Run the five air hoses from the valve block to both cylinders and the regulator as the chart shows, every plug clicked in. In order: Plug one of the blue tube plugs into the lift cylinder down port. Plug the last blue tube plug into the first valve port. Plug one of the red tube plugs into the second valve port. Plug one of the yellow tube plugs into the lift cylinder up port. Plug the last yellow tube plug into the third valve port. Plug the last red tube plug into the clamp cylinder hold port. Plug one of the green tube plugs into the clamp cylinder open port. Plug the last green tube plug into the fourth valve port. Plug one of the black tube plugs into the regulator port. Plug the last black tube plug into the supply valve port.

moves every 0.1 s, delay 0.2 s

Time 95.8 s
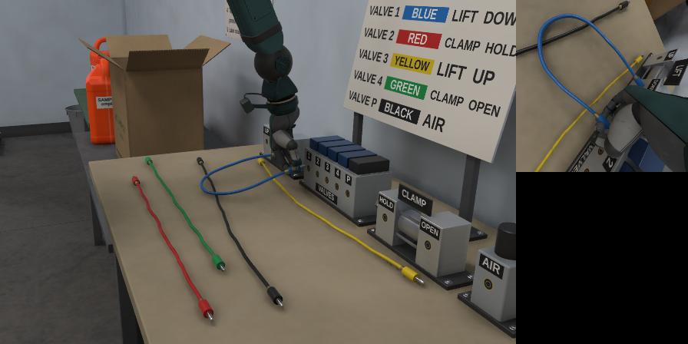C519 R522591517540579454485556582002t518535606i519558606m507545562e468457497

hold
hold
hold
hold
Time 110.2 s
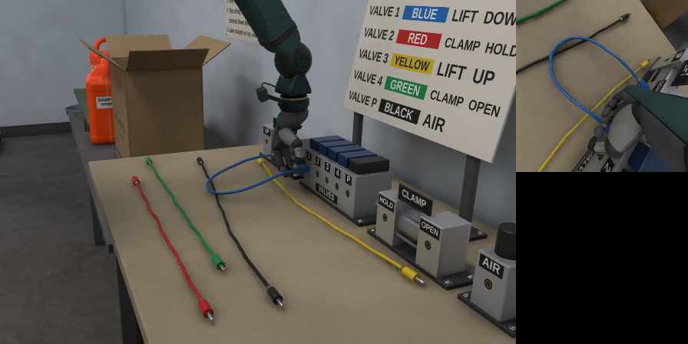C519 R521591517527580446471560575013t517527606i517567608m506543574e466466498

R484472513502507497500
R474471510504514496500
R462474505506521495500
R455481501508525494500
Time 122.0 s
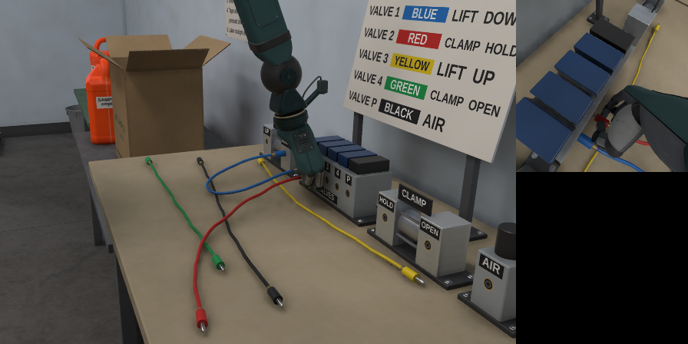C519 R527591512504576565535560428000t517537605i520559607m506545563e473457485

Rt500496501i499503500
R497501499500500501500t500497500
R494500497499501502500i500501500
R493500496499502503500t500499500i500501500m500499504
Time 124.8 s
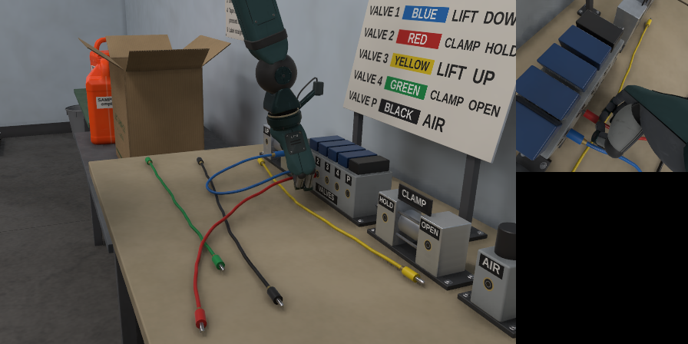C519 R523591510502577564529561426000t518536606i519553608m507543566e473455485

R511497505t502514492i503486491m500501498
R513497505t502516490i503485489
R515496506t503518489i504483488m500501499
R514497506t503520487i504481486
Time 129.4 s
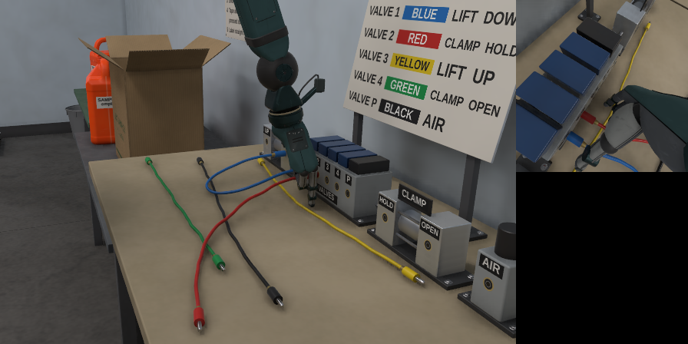C519 R524590509503577564531560426072t516488623i515606623m506544574e473454484

hold
hold
hold
Ri499514493
hold
hold
hold
hold
hold
hold
Ri499513493
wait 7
Ri499513494
hold
hold
hold
hold
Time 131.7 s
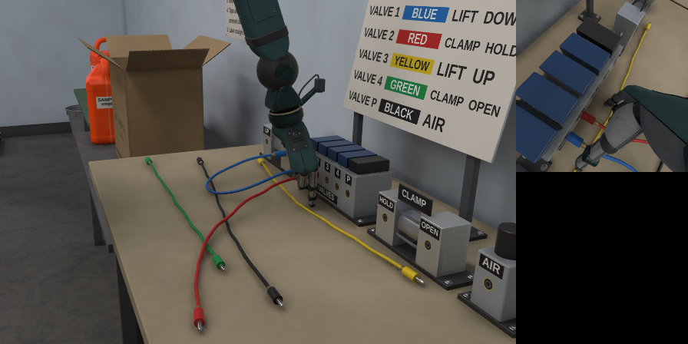C519 R524590509503577564531560426072t516488623i515606624m506544574e473454484

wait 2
Ri500512494
R496500501500502502500
R496492496
R495479493500502501500
R492466492500502500500i500497501
R484455497500499499500i500493503
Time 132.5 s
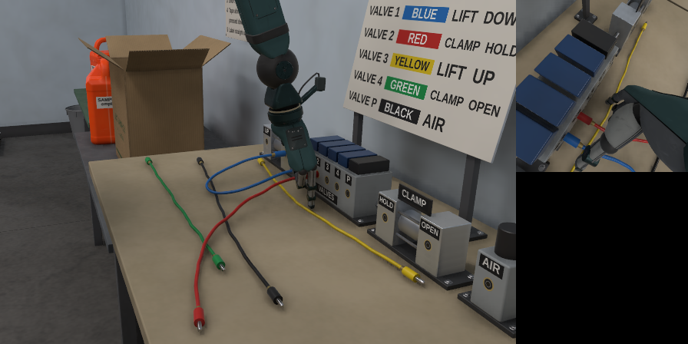C519 R523586506503577564528560425076t516488623i515614620m506544574e474449483

R477450505500495499500i500494503
R474455513499486497500i500498501
R474463519498477494500
R476473523497472491500
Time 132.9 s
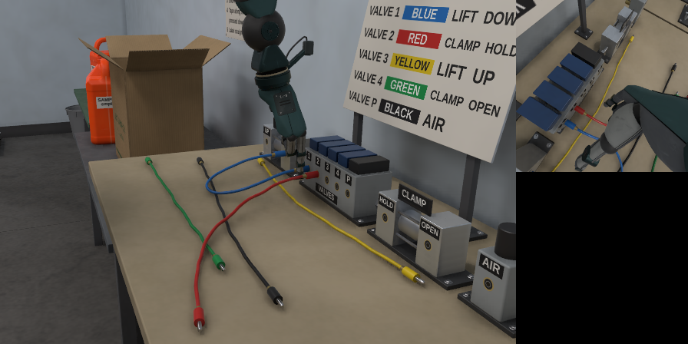C519 R514568507500577563536559428072t516488623i515606624m506544574e470429484

R478480525496471490500
R479487526496470490500
R479491527496470490500
R480495528495471489500
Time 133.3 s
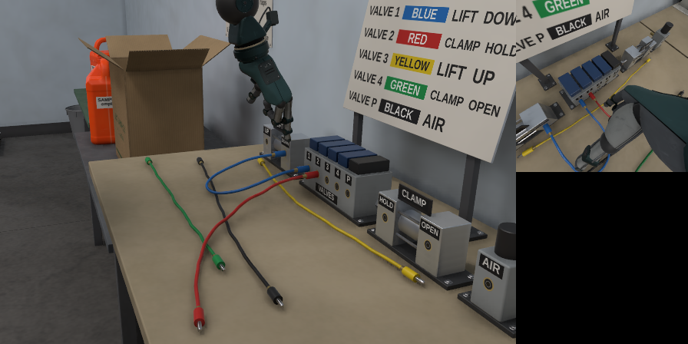C519 R505559516486581557569549447072t516488623i515606624m506544574e464419489

R481497528495471489500
R481499529495471489500
R481501529495471488500
R481505530495472488500
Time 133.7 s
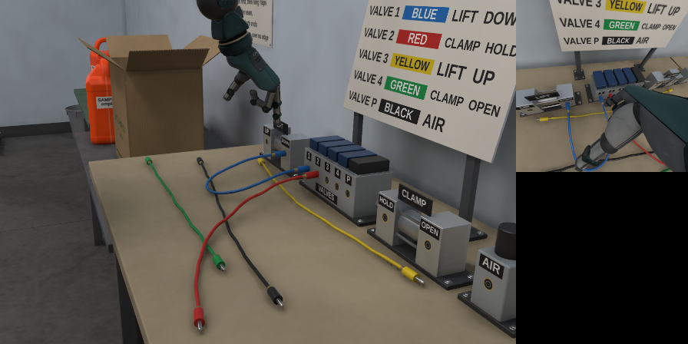C519 R497557526479588543592533479072t516488623i515606624m506544574e460418496

R481508532495472488500
R482514534495472488500
R484521535495474488500
R489533534497480491500
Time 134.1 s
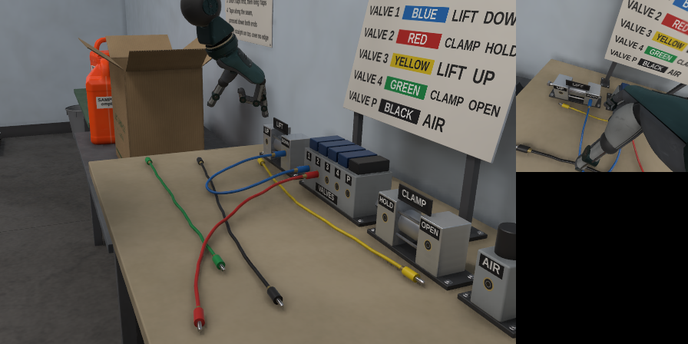C519 R490561538480594527597516516072t516488623i515606624m506544574e457422504

R495543532499488495500
R500545526500494498500
R504539519
R507529511
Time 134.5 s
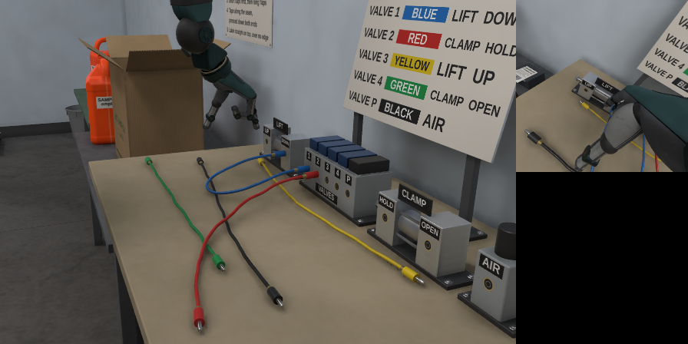C519 R487576550484597520593508536072t516488623i515606624m506544574e456438513

R508520506
R506511502
hold
hold
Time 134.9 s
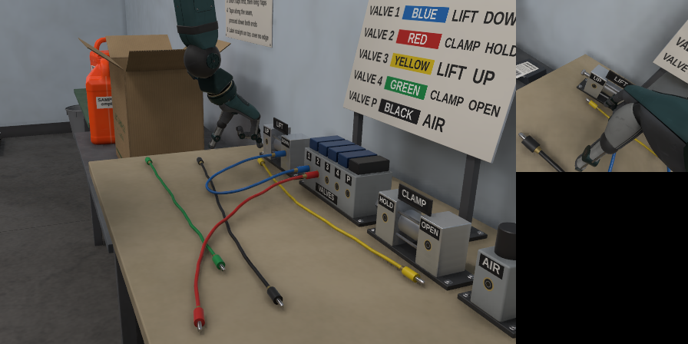C519 R490586554483597520593508536072t516488623i515606624m506544574e456448514

hold
hold
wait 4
R506505503
R512510505500501500500
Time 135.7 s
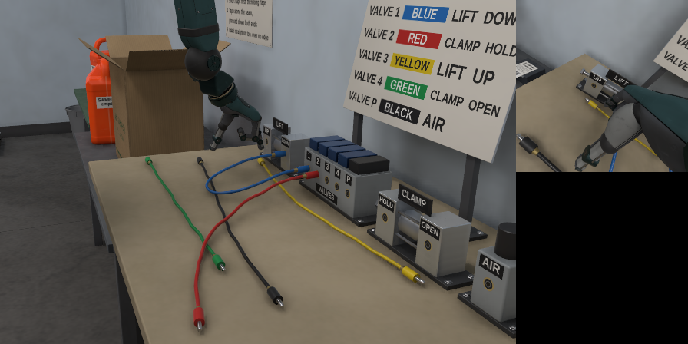C519 R490586554484597520593508536072t516488623i515606624m506544574e456448514

R513514504
R510515502500501500500
R506516500500501500500
R504514500
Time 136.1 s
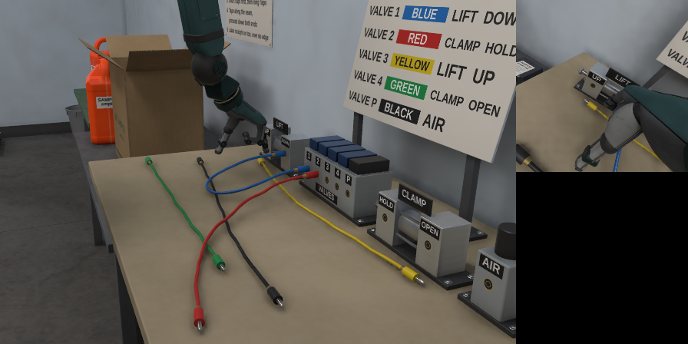C519 R494590555484597520593508535072t516488623i515606624m506544574e457455513

R502512500
R500510499
R498506498
R496503497
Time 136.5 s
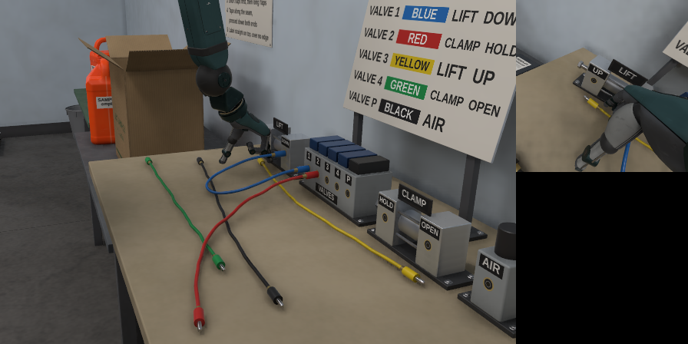C519 R495596555484597521594509534072t516488623i515606624m506544574e457460513

R491501495
R487500494500499500500
R485500492
R484500492500499500500
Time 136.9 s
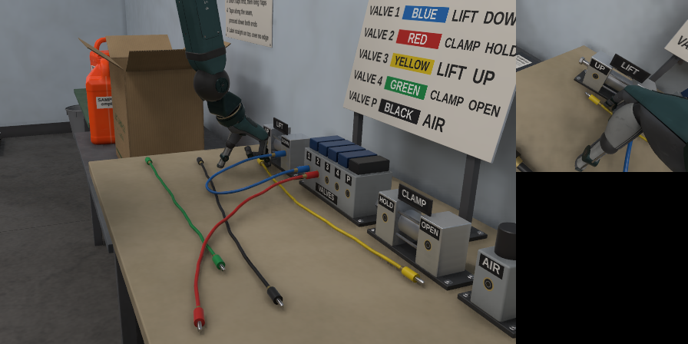C519 R493597554484596521594508534072t516488623i515606624m506544574e457460513

R484500492
R484500492500499500500
R485500492
R486500493500499500500
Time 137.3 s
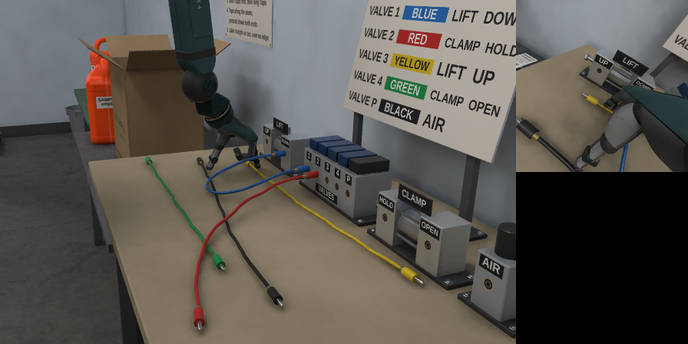C519 R486597550484596521593508536072t516488623i515606624m506544574e456458514

R491498496
R497494499t500505501
R500487501t500503501i500497501
R500482502
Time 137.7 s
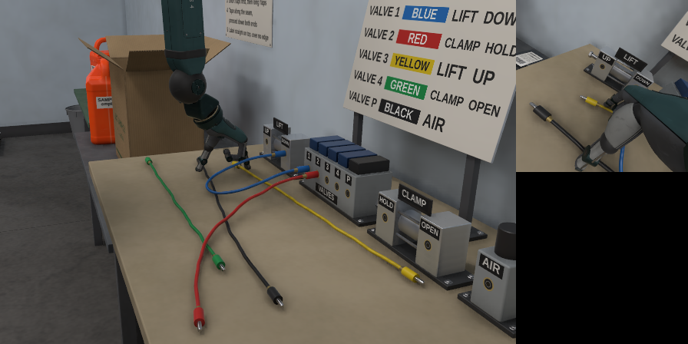C519 R482596548484597520593508537072t516488623i515606624m506544574e456456515

R500487502
hold
R500500500
hold
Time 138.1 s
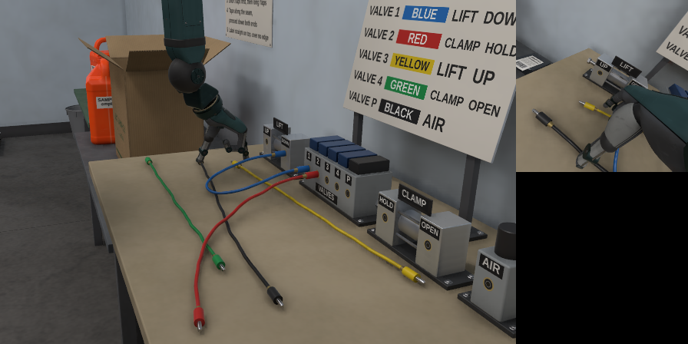C519 R482591549483596520593508537068t515491624i515603625m506544574e455452515

R500498500t500507501i500493501
R500493500t500513500i500486499
R503489499t500512499i500487497
R513492498500499497500t500509495i500489490
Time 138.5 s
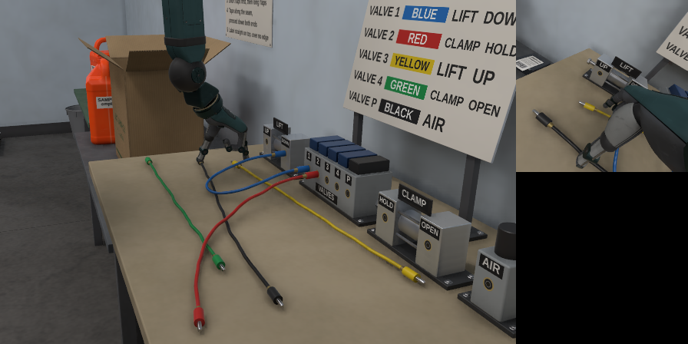C519 R482590549483596520593508537061t516495625i515598626m506544574e455451515

R522499497499498495500t500509489i501488484
R524507500499497494500t500511484i501489486
R520512504499496494500t500510486i501490492
R511512507500497496500t501512492i501491498
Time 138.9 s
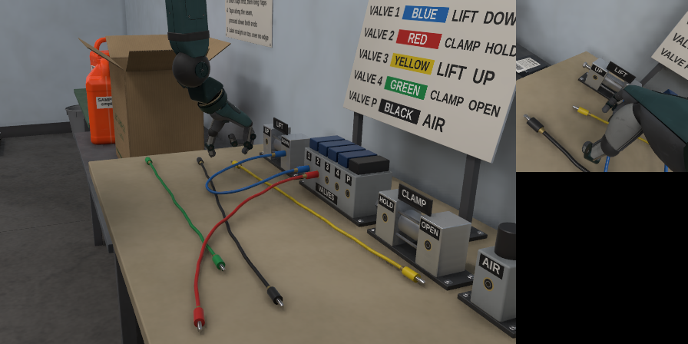C519 R488588548487597519592504538037t516510617i516579612m506544574e457451513

R502510507500498498500t501510497i500495500
R499505504t501505499i501495500
Rt500501500
R500500500i500497500
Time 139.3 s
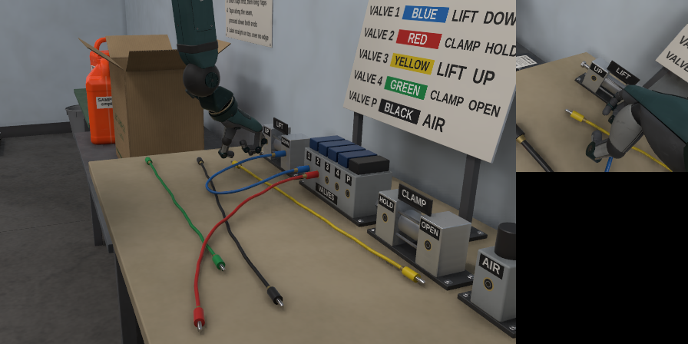C519 R492593551491598518591500542019t517523607i517570608m506544574e457456513

R500500500t500502500
Rt501504500
Rt500502499i500497499m500500499
Rt500502500i500499500m501500500
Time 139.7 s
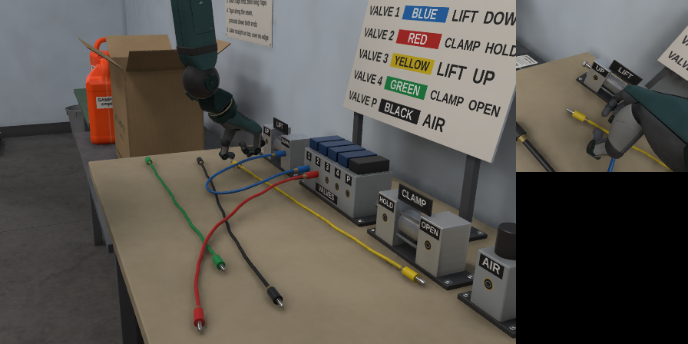C519 R492593551491598519591500542016t517524607i517567608m506543574e457456513

Rt500502499i501497499m500500499
Rt500501500i500501500m500500501
hold
hold
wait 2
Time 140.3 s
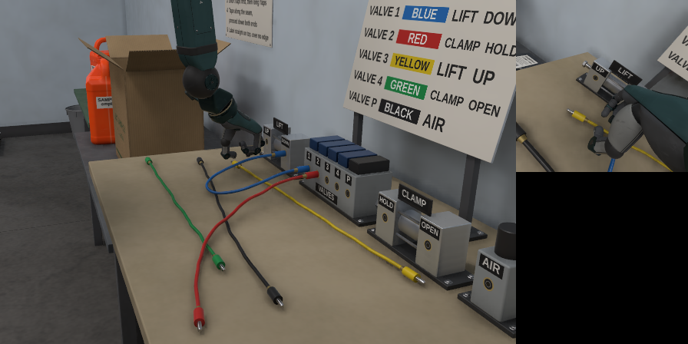C519 R492593551491598519591500542013t517527606i518567608m506543575e457456513

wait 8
R498504507500499500500
R496507514500497500500
R495509519500496500500
R495509519500496500500
R496509515
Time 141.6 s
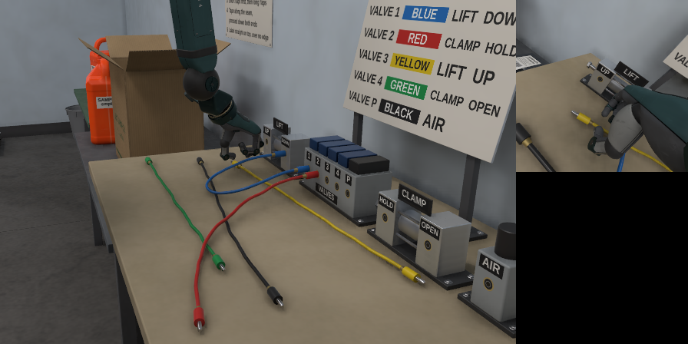C519 R490596556491598518589500545013t517527606i518567608m506543575e455459515

R496509510500498500500
R498509506
R499510502
R500509500
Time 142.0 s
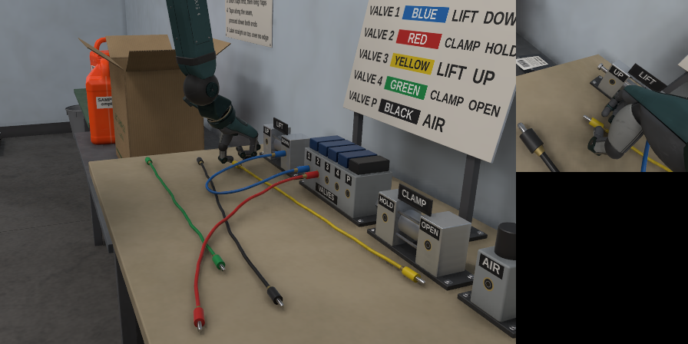C519 R489599560490598518588500548013t517527606i518567608m506543575e453464516

R500507500t500505500i500495500
R500505500
R500503500i500495500
Ri501495500
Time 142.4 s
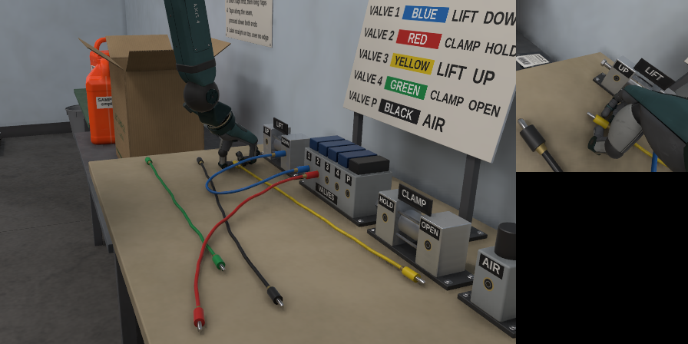C519 R489603560490598518588500548008t517531606i518563608m506543575e453467516

Ri500495500
Rt500502500i500495500
Rt500499500i500499500
Rt501506497i501494496m500500498
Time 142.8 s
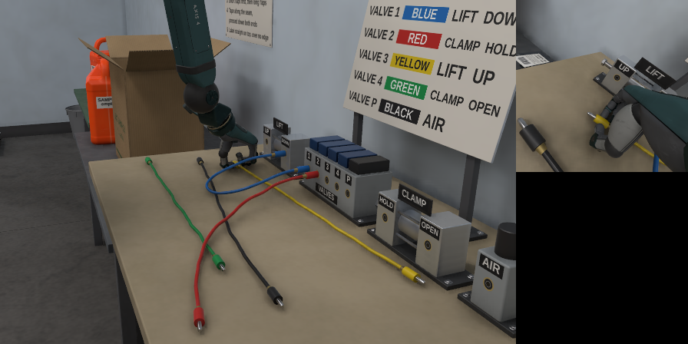C519 R489603560490598518588500548004t517532606i518559608m506543575e453468516

Rt502514492i503487491m500500497
Rt503519489i504482488m500500497
Rt502516491i503485491m500500497
Rt501513495i502487494m500500497
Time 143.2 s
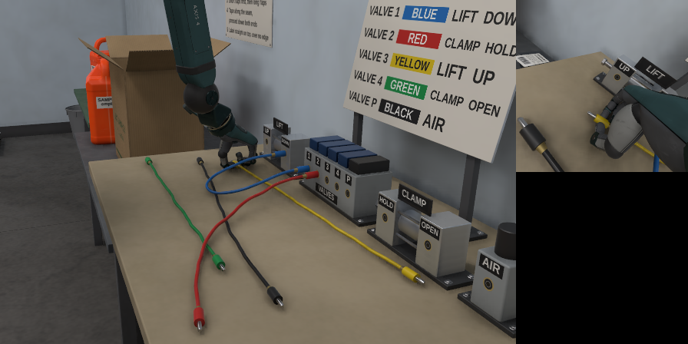C519 R489603560490598518588500548000t518535605i519557606m506543572e453468516

Rt501508497i502491496m500500497
Rt501507497i500492496m500500497
Rm500500497
R500500500m500500497
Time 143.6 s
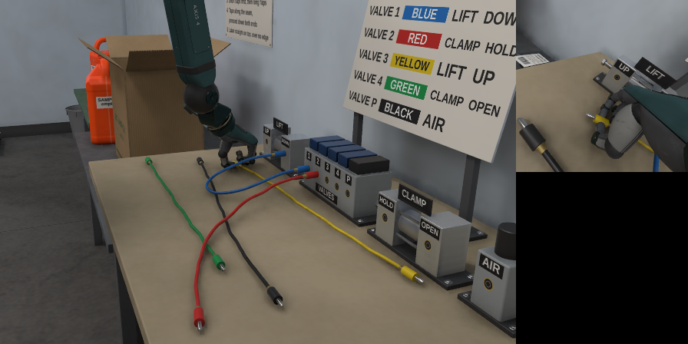C519 R489603560490598518588500548001t517535606i520557607m506543568e453468516

R500495500
R500487500501501501500m500500497
R501483500502506504500
R502484500503512509500
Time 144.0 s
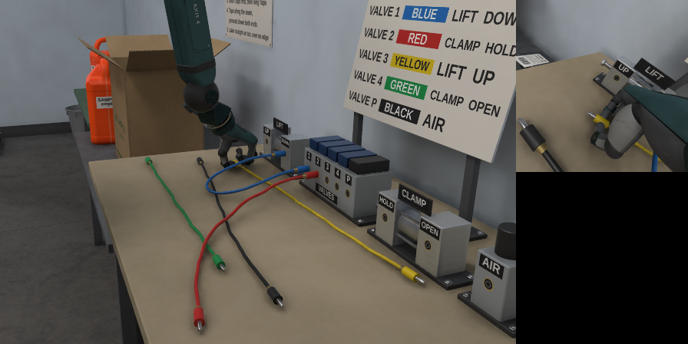C519 R489600560490598518588500547001t518534606i518557607m506543565e453465516

R503486501505518514500m500501499
R503487503506523517500
R503489503506525518500
R503490504505525517500
